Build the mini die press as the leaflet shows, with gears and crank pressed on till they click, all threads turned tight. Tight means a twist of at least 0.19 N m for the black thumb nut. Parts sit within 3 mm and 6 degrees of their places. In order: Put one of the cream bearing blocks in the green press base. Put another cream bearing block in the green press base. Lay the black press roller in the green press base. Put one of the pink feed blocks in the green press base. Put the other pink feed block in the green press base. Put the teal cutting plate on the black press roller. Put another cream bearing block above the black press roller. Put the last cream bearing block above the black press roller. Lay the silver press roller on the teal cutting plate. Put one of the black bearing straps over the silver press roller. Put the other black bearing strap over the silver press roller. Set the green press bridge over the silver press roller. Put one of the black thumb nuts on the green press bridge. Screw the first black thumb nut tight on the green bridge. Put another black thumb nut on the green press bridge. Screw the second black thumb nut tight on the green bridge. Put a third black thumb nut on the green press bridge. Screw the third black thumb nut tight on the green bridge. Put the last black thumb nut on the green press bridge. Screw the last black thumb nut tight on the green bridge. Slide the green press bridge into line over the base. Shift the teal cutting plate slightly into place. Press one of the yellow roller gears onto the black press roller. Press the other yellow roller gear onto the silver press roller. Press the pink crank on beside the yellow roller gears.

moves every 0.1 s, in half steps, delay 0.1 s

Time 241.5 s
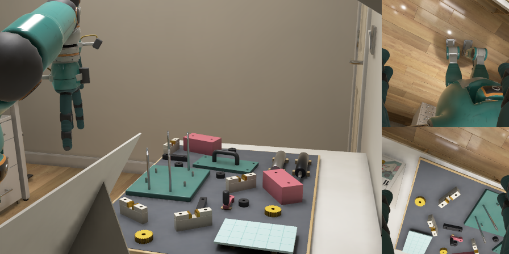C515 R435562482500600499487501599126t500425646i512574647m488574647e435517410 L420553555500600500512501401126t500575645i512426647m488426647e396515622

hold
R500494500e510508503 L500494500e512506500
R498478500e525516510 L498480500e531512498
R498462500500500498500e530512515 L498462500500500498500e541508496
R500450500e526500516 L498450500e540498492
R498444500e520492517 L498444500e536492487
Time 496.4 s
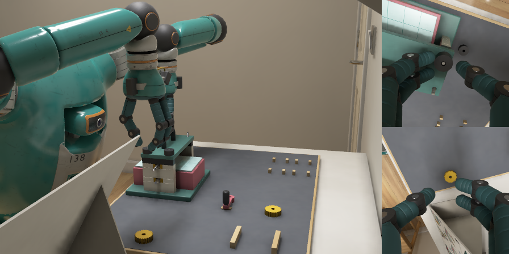C515 R474565474500600500586500448024t500479646i512520646m488520647e419521426 L481579556500600500486500599025t500522646i512480647m488479647e516519622

L499502498500388500500
L499502498500388500500e496484502
L499500498500388500500
L499498498500388500500e494480501
L499500498500388500500
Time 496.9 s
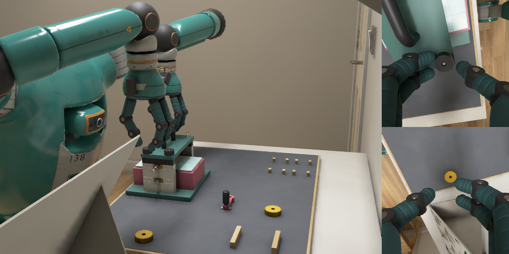C515 R474565474500600500586500448024t500479646i512520646m488520647e419521426 L480580556500600501408499539025t500522646i512480647m488479647e515515622

L499500498500386500500
L499500498500388500500e496486500
L502500499500388500500
L502498499500388500500e491480500
L501500497500388500500
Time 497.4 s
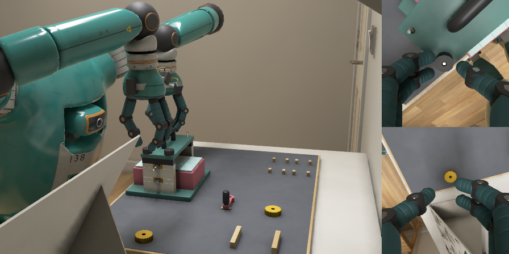C515 R474565474500600500586500448024t500479646i512520646m488520647e419521426 L480580555499600501420500440025t500522646i512480647m488479647e513511622

L501500497500388500500
L502500499500388500500e494486501
L503500501500388500500
L503500501500388500500
L502500499500386500500e491482500
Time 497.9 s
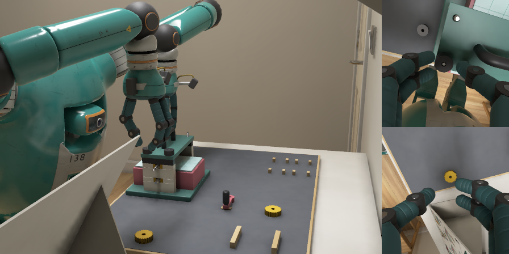C515 R474565474500600500586500448024t500479646i512520646m488520647e419521426 L481580555499600500501500400025t500522646i512480647m488479647e512508622

L503500501500388500500
L501498502500388500500
L501500502500388500500e492486497
L501500502502388499500
L501500502500388500500e490482498
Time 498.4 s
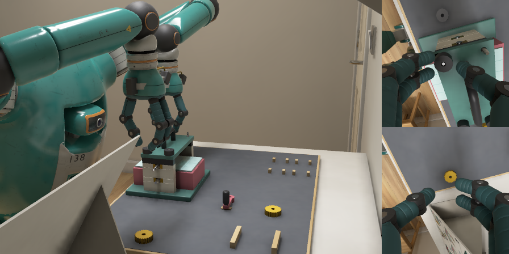C515 R474564474500600500586500448024t500479646i512520646m488520647e419521426 L481579555500600500586500450025t500522646i512480647m488479647e510504622

L501500502500388500500
L501500502500388500500
L498500501500388500500e491484500
L498500501500388500500
L498504501500412500500t500498500i500501500m500502500
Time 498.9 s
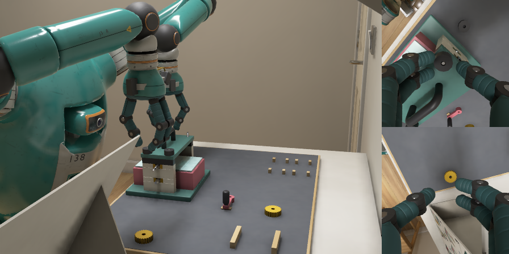C515 R474565474500600500586500448024t500479646i512520646m488520647e419521426 L481580556500600501582500558025t500522646i512480647m488479647e507499622

L500512500500456500500
L501514502
L501508502
L500502500
hold
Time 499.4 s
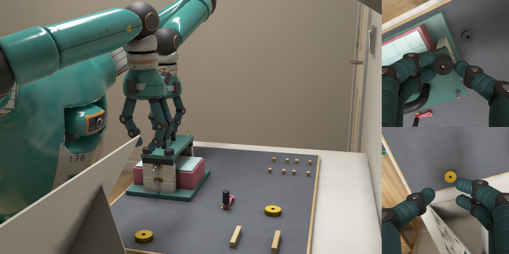C515 R474565474500600500586500448024t500479646i512520646m488520647e419521426 L481582556500600501569500572022t500520646i512480647m488481647e508500622

Lt500495500i500506500m500506500
hold
Lt500495500i500506500m500506500
Lt500497498i500503498m500504498
Lt500491496i500508497m500508497
Lt500485493i500512495m500512495
L500500500500524500500t500484493i500513495m500513495e500498500
L502500499500568500500i500513495m500513495
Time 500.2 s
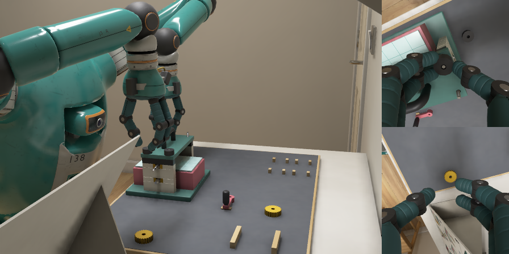C515 R474565474500600500586500448024t500479646i512520646m488520647e419521426 L481582556500600501569500572014t500516645i512484647m488485647e508500621

L502500499500600500500
L502498499500610500500e506512504
L501498497500612500500
L499498498500614500500
L499500498500614500500e506510499
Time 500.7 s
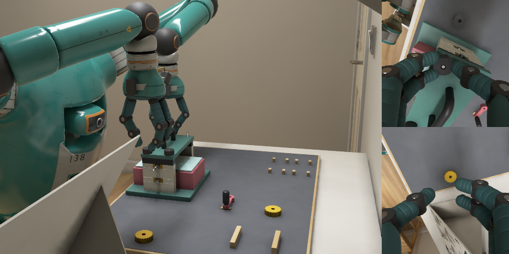C515 R474565474500600500586500448024t500479646i512520646m488520647e419521426 L481582555499600500599501486014t500516645i512485647m488485647e510504622

L499500498500612500500
L500498500500614500500
L500498500500614500500
L500500500499612498500e504510500
L498498501499612498500
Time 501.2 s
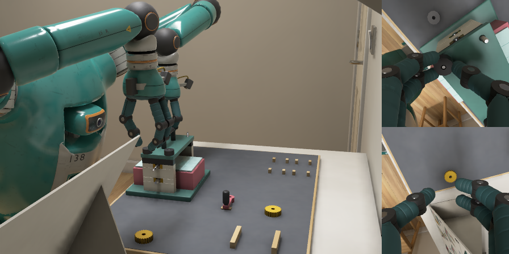C515 R474565474500600500586500448024t500479646i512520646m488520647e419521426 L481582555499600501538501407014t500516645i512485647m488485647e512507621

L498498501500612500500
L500500500500612500500e504512500
L500498500500612500500
L499498503500614500500
L501498502500614500500e504514500
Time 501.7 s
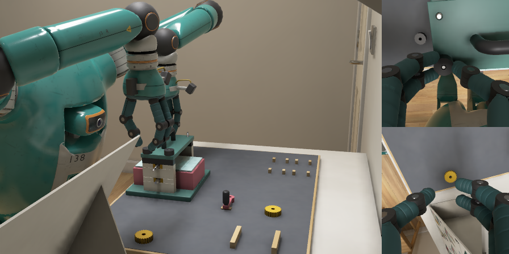C515 R474565474500600500586500448024t500479646i512520646m488520647e419521426 L480582555500600501440500420014t500516645i512485647m488485647e513511621

L501498502500612500500
L501498502500614500500e503510503
L501498502500614500500
L501498502500612500500
L501498502500612500500e503510501
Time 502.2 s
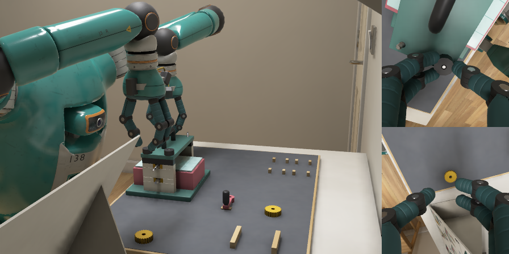C515 R474565474500600500586500448024t500479646i512520646m488520647e419521426 L480582556500600501401500512014t500516645i512485647m488486647e515515621

L501498502500612500500
L501498502500614500500
L501498502501614502500e503512503
L501498502501612502500
L503498501500612500500
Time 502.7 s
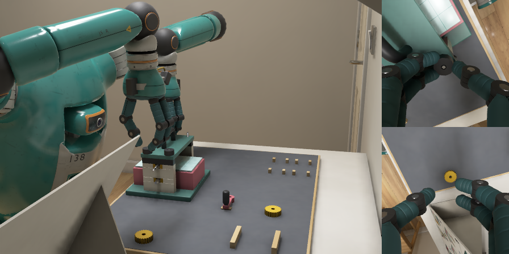C515 R474565474500600500586500448024t500479646i512520646m488520647e419521426 L481582556500600501450499587013t500516645i512485647m488486647e515518622

L502498499500614500500e504512500
L500498500500588500500
L500498500500544500500
hold
hold
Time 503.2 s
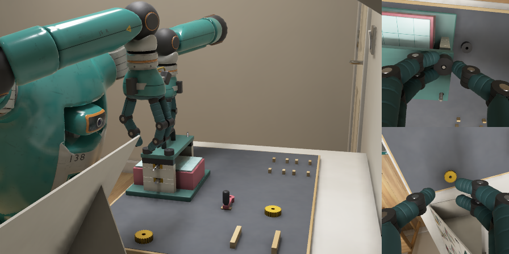C515 R474565474500600500586500448024t500479646i512520646m488520647e419521426 L481582556500600500529500596013t500516645i512485647m488486647e516521622

Lt500488495i500509496m500509496
Lt500496499i500503499m500503499
Lt500501500i500499500m500499500
Lt500502500i500498500m500498500
Lt500503500i500497500m500497500
Lt500503500i500497500m500497500
hold
Lt500501500
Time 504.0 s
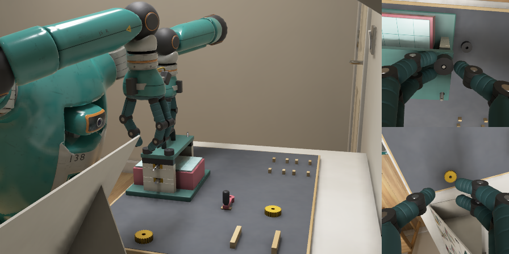C515 R474565474500600500586500448024t500479646i512520646m488520647e419521426 L481582556500600501530500596023t500521646i512480647m488480647e516521622

Li500499500m500498500
hold
L500498500t500501500
L500492500
L500486500500492500500
L500490500500456500500
L498496501500418500500e494482501
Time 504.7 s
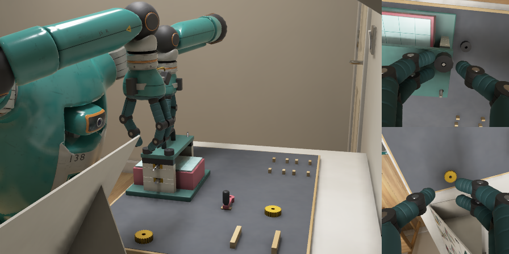C515 R474565474500600500586500448024t500479646i512520646m488520647e419521426 L481580556500600501517500599025t500522646i512480647m488479647e516519622

L498500501500398500500
L497500499500394500500
L499500498500394500500e495484498
L499500498500392500500
L499500498500392500500
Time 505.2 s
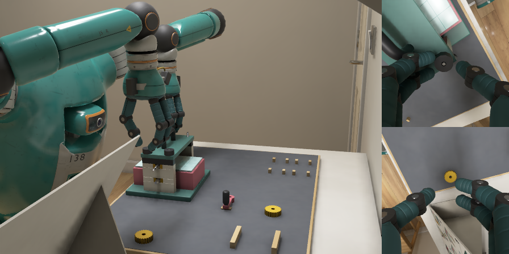C515 R474565474500600500586500448024t500479646i512520646m488520647e419521426 L481580556500600501428499570025t500522646i512480647m488479647e515515622

L499500498500394500500e496486500
L499498498500394500500
L500498500500392500500e492480502
L499500498500392500500
L501500497500394500500
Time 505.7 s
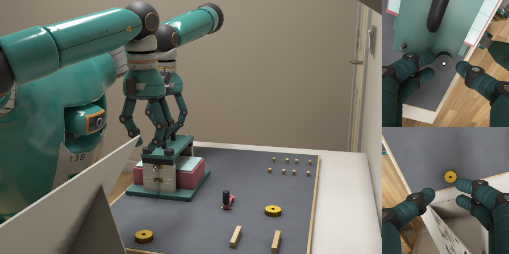C515 R474564474500600500586500448024t500479646i512520646m488520647e419521426 L480580555499600500402499478025t500522646i512480647m488479647e513511622

L502502499500394500500e494486501
L502500499500394500500
L500500500500394500500
L502500499500392500500e492484497
L502500499500392500500
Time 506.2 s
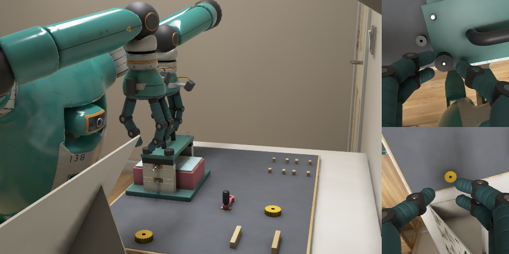C515 R474565474500600500586500448024t500479646i512520646m488520647e419521426 L481580555499600500464500407025t500522646i512480647m488479647e512507622

L502498499500394500500
L502500499500394500500
L503500501500394500500e491484500
L503500501500394500500
L501500502500394500500
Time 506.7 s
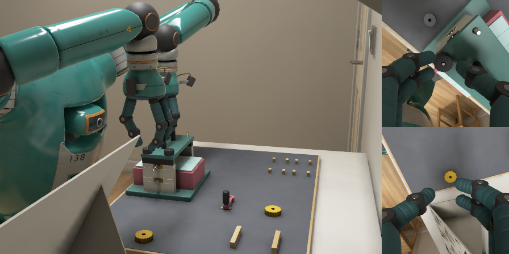C515 R474565474500600500586500448024t500479646i512520646m488520647e419521426 L481580555499600500550500413025t500522646i512480647m488479647e510505622

L501500502500394500500e491486495
L501500502500394500500
L501500502500392500500e490482498
L501500502501394502500
L500500500501394502500
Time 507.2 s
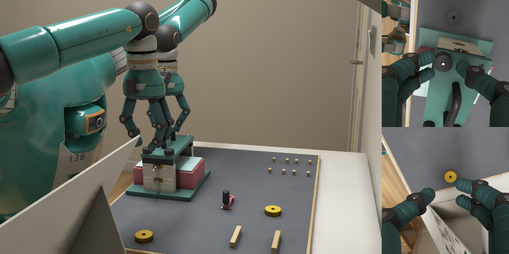C515 R474565474500600500586500448024t500479646i512520646m488520647e419521426 L481580556500600500600500503025t500522646i512480647m488479647e508500622

L500500500500394500500e490482498
L499500503500394500500
L499500503500400500500t500499499i500502499m500502499
L498508501500436500500t500499500i500501500
L500516500t500499500i500501500
